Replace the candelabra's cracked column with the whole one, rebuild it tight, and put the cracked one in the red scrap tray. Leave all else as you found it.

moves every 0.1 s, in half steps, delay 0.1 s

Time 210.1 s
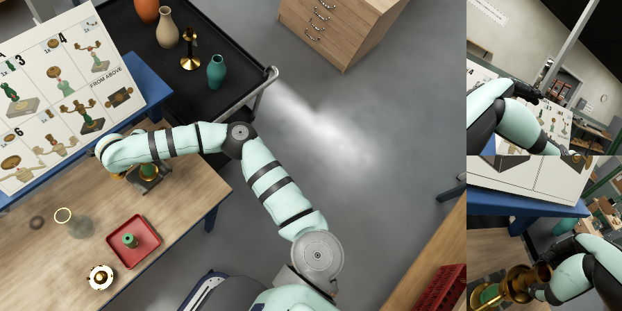C565 R456720349500600500539500592018t512524604i520555605m505554605e520666331 L414632235562506578574527439081t513510603i518411604m503411605e427687138

R501500498499556497500e428400431 Le497506508
R501496503502548501500e438434433
R499492504503526502500t502515495i498490497m500493497
hold
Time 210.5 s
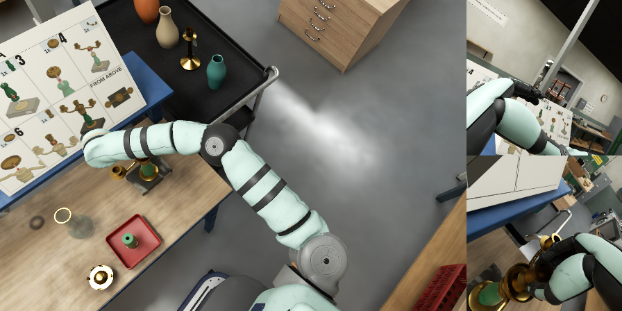C565 R456721349500600500567500575017t513525604i520556605m505554605e510652321 L414632235562506578574527439081t513510603i518411604m503411605e427687139

hold
hold
R502494501500496500500t502509498i499495499m500496499
R502494501500490500500t500501500i501500500m500500501
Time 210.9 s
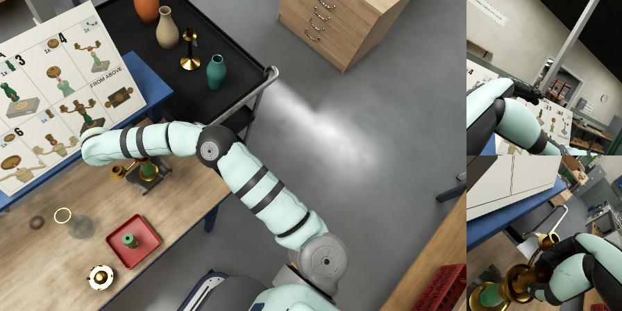C565 R456721349500600500569500572018t512524604i520555605m506554605e509651320 L414632235562506578574527439081t513510603i518411604m503411605e427687139

R501494503500472500500t500499500i500501500m500501500
R501494503500452500500t500499500i500502500m500502500
R503496502500428500500t500499500i500502500m500502499
R504496501500408500500t500498500i500503500m500502500
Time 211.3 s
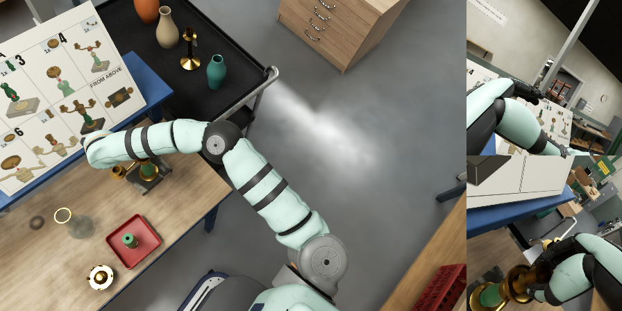C565 R456720349501600500547500588022t512522604i520558605m505557606e516648326 L414632235562506578574527439081t513510603i518411604m503411605e427687139

R504496501499398502500t500495500i500504500m500505500
R504496501499398502500t500494500i500503500m500505500e583506549
R504496501499398502500t500496500m500503500
R503498502499398502500
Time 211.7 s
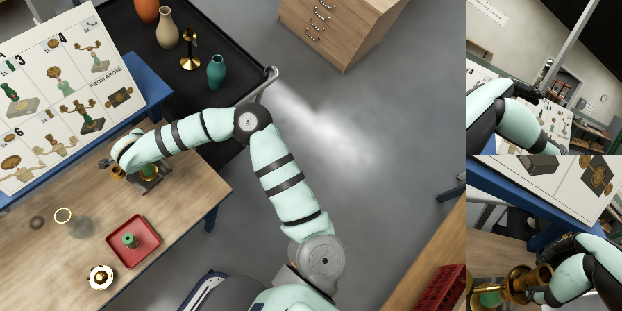C565 R455720349501600500473500596031t512518604i520562605m505561606e534649336 L414632235562506578574527439081t513510603i518411604m503411605e427687139

R503500502501396503500
R503498502501398503500e565518521
R503498502499402502500
R503496502499406502500
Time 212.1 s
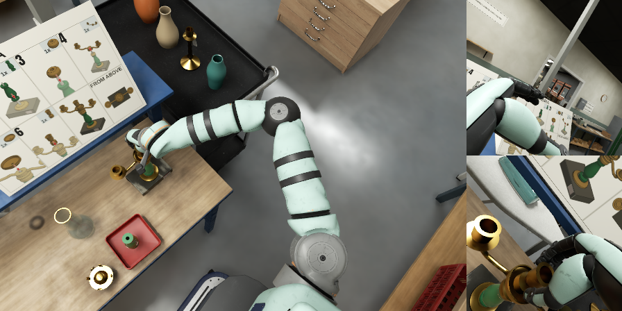C565 R456720349501600500418500558032t512517604i520562605m505562606e545652341 L414632235562506578574527439081t513510603i518411604m503411605e427687139

R502494504499406502500e521564511
R502496504499404502500
R503500502497402501500
R500498500497398501500
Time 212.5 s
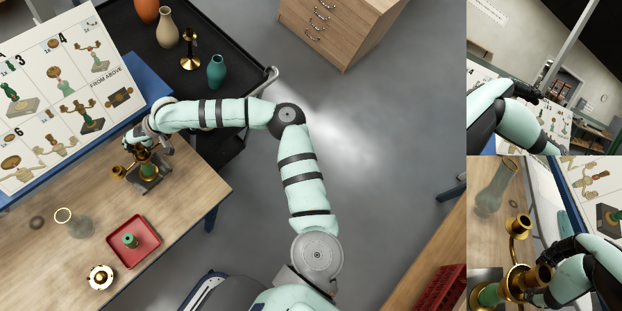C565 R456720349501600501401501489032t512517604i520562605m505562606e550663343 L414632235562506578574527439081t513510603i518411604m503411605e427688139

R499498497497396501500
R501496496499398502500e395542463
R502496497500410500500e388532448
R502500497499426497500
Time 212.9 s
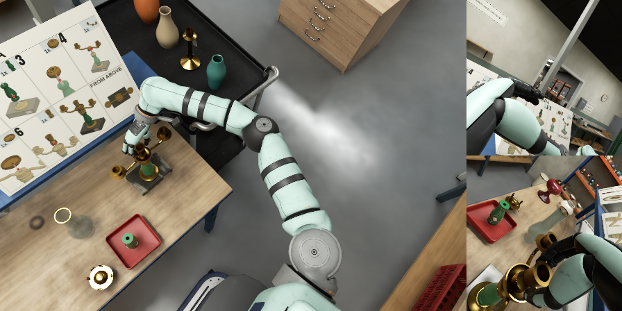C565 R455720350499600501443500418032t512517604i520562605m505562606e528675336 L414632236562506578574527439081t513510603i518411604m503411605e427687139

R504504493499452497500
R504500493501480498500
R507498497
hold
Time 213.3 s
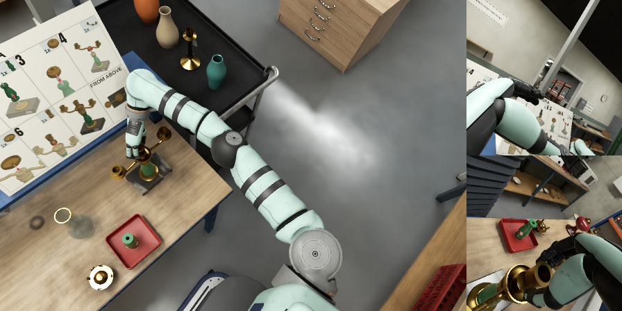C565 R455720349499600500470500405032t512517604i520562605m505562606e518674330 L414632235562506578574527439081t513510603i518411604m503411605e427687139

hold
hold
hold
R503498495
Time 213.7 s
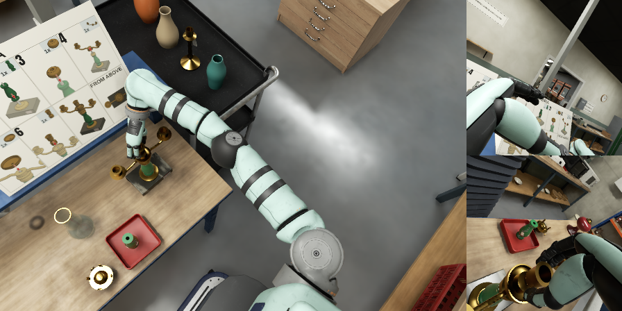C565 R456720350500600500469500405032t512517604i520562605m505562606e518674329 L414632235562506578574527439081t513510603i518411604m503411605e427687139

hold
hold
Rt500502500i500498500m500498500
Rt500506500i500494500m500494500e490508493
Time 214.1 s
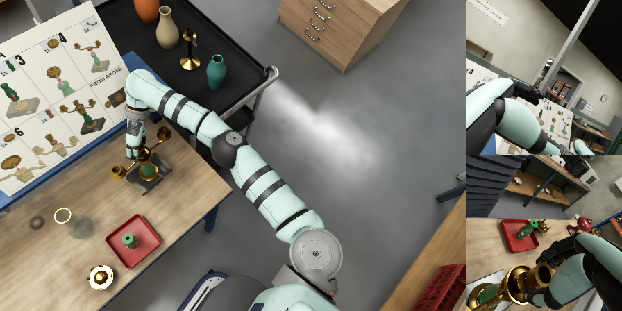C565 R456720349500600500469500405032t512517604i520562605m505562606e518674330 L414632235562506578574527439081t513510603i518411604m503411605e427687139

hold
Rt500505500i500494500m500494500
Rt500502500i500494500m500494500
Rt500499500i500494500m500499500
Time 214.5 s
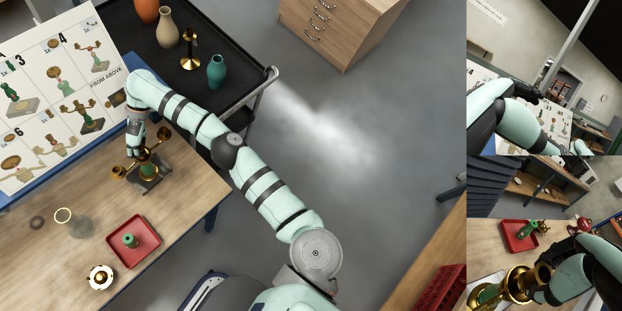C565 R456720349500600500469500405022t512521605i520556606m505556606e518676329 L414632235562506578574527439081t513510603i518411604m503411605e427687139

Rt501505499i500498499m500497499
Rt501513497i499496498m500495497
Rt502518495i499494497m499493496
Rt501516496
Ri499492498m500492497
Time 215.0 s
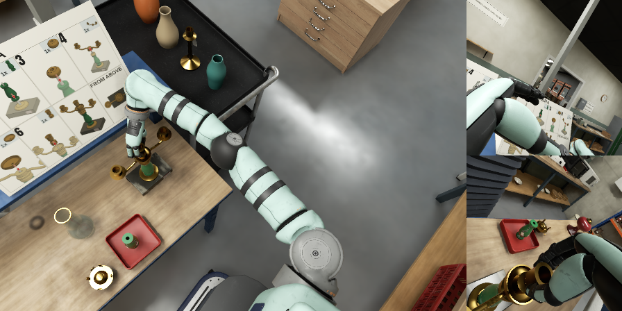C565 R455720349500600500469500405019t513523604i520554605m505554605e518676329 L414632235562506578574527439081t513510603i518411604m503411605e427687139

Rt501515496
Ri498492498
Rt501516495e492508495
Rm499491497
R506496499500512500500t501517495i499491498
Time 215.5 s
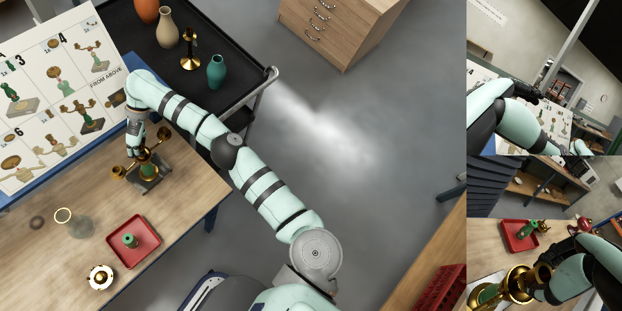C565 R455720349500600500469500405018t513523604i520554605m506554605e518676329 L414632235562506578574527439081t513510603i518411604m503411605e427687139

R506496499500530500500
R506496499500558500500i499491497
R504498501500586500500i498492497
R504498501499602502500
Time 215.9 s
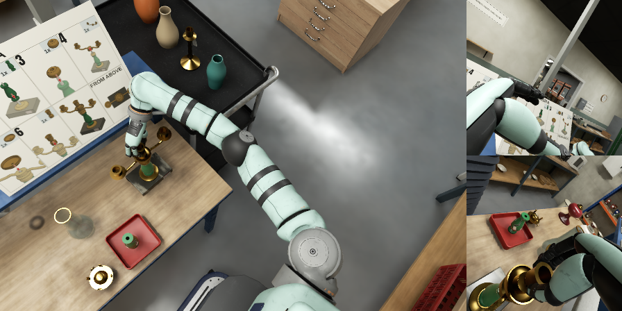C565 R456720349501600501448501415018t512523604i521553606m505554605e528681335 L414632235562506578574527439081t513510603i518411604m503411605e427687139

R506496499498606503500
R504496501499606502500
R503498499499604502500
R504498498501604503500
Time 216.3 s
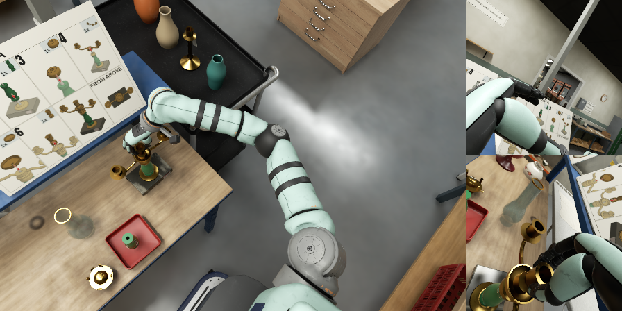C565 R456721349502600500403502477018t511524604i521554605m505554606e548683341 L414632235562506578574527439081t513510603i518411604m503411605e427687139

R504496498499606502500
R503498499499606502500t504516495i498491497
R503498499502606501500
R504498498502606501500
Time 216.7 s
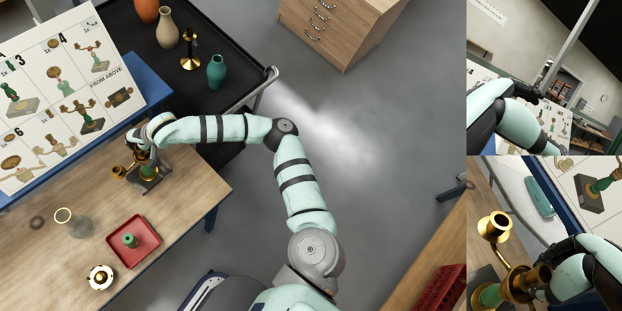C565 R456721349501600499421501561017t512524604i521554605m505554606e547677342 L414632235562506578574527439081t513510603i518411604m503411605e427687139

R503498499500606500500
R503498499500606500500
R503498499501604498500
R503498499502588497500e425470468
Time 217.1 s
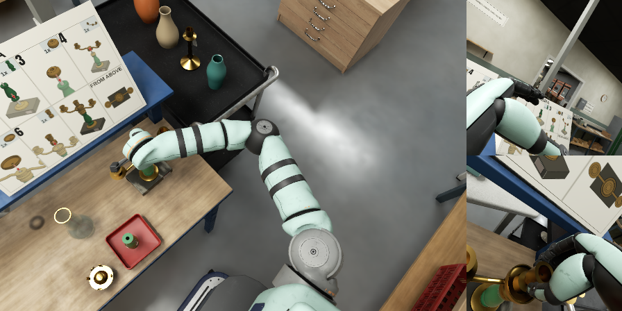C565 R456721349499600499479501598017t513524604i521554605m505554605e536675339 L414632235562506578574527439081t513510603i518411604m503411605e427687139

R503496499501564498500
R503496499501550498500
R504498498501546498500e457476474
R503500495498546499500e447428463
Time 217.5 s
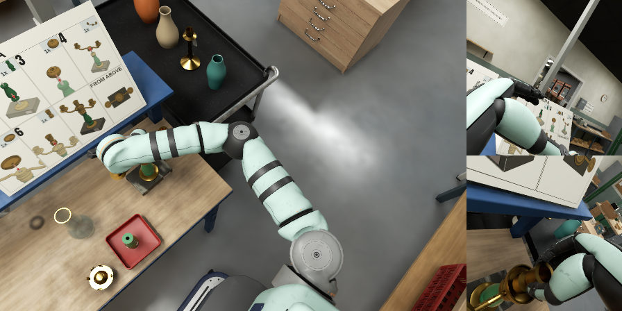C565 R456721349500600500531500595017t513524604i521554605m505554605e523670333 L414632235562506578574527439081t513510603i518411604m503411605e427687139

R503500495498552499500e435398443
R503498499500556500500e428416427 Le499502502
R502494501502536501500t500515495i498489497
R502494501502512501500e481488478
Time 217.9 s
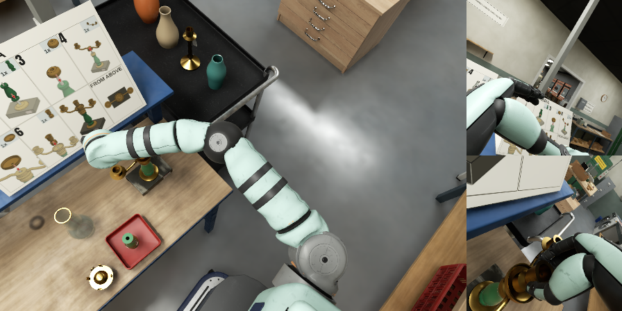C565 R456721349501600499565500576017t514525604i521555605m505553605e511653322 L414632235562506578574527439081t513510603i518411604m503411605e427687139

hold
hold
R503496499500496500500t501512497i498492498m500493498
R503496499500490500500t500505499i499498499m500498499
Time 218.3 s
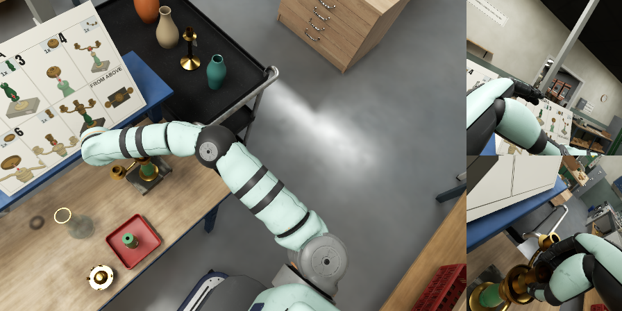C565 R456721349500600500569500573017t513524604i521554605m505554605e509651320 L414632235562506578574527439081t513510603i518411604m503411605e427687139

R503496499500474500500t500499500i500501500m500501500
R503498499500452500500i500501500m500502500
R504498501500426500500t500498500i500502500m500502500
R504498501499408502500t500498500i500502500m500502500
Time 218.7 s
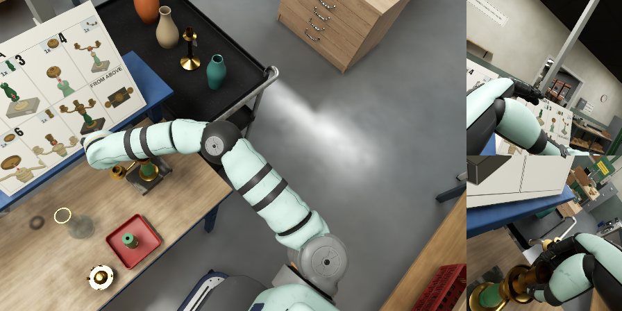C565 R456721349501600500546499589021t513522604i521556606m505556606e516647325 L414632235562506578574527439081t513510603i518411604m503411605e427687139

R504498501499400502500t500494500i500506500m500506500
R504496501499398502500t500495500i500505500m500506499
R504498501499398502500m501504499
R504498501499398502500t500499500i499501500
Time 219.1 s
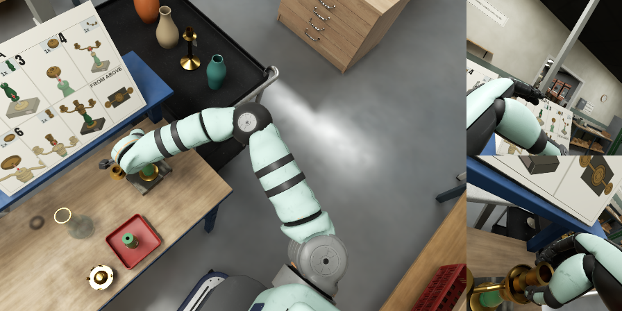C565 R456720349500600500482500598030t513518604i521561606m505561606e529648334 L414632235562506578574527439081t513510603i518411604m503411605e427687139

R503498502499398502500
R503498502499398502500
R504498501499402502500e548520515
R503498502499406502500
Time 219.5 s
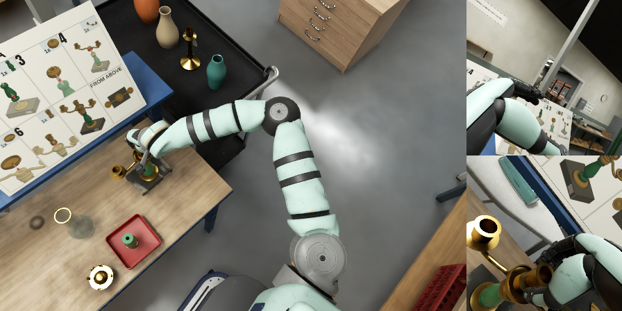C565 R456720349501600500418501557032t513517604i520562606m506562605e545653341 L414632235562506578574527439081t513510603i518411604m503411605e427687139

R501496503499406502500e520562510
R501498503499404502500
R503500502497402501500
R502498501497400501500
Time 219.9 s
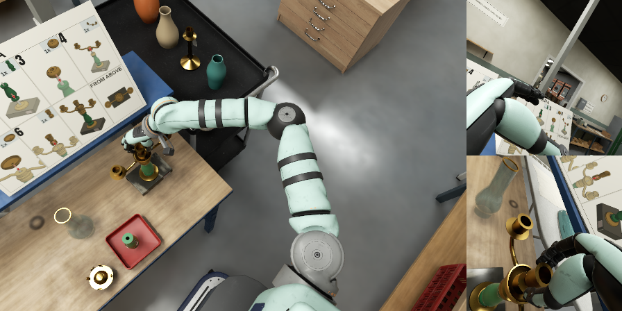C565 R456720349501600501402501480032t513517604i520562606m506562605e548666343 L414632235562506578574527439081t513510603i518411604m503411605e427687139

R501498498497398501500
R501498496497398501500e396544461
R501498496497408501500e385534446
R503502495498424499500
